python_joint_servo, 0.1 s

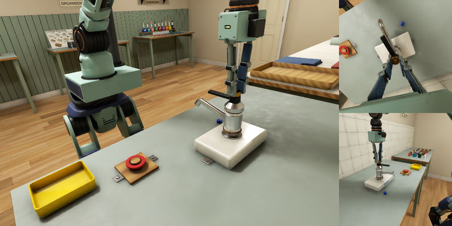R joints -7 37 13 76 -9 67 30, 589 154 191, 1 0 -100, 15 99 0, 24. Torso joints 385. Base. Camera 862 -307 374, -70 57 -44, 65 75 -6
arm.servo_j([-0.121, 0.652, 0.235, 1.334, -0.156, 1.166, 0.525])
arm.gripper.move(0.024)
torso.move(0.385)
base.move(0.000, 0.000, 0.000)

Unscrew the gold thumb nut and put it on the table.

arm.servo_j([-0.057, 0.663, 0.336, 1.334, -0.219, 1.174, 0.085])
arm.gripper.move(0.015)
